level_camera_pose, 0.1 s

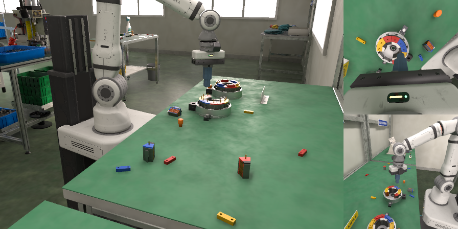R 132 269 1056, 0 100 0, -97 0 -26, 0. Base. Camera 389, 0 35 94, 100 -1 0
R533567514500600500403500474000 B500500500

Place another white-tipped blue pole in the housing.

R532567513500600500403500474040
